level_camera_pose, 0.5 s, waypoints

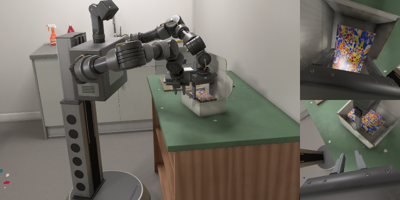R 129 512 1462, 14 86 50, 97 -1 -25, 30. L 263 583 1589, 0 100 0, -94 0 -33, 89. Base. Camera 652, -1 35 94, 100 4 0
R532628615514586550597499475030 L566646647500600500406500467089 B500500500

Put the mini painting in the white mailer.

L566658647500600500406500466086
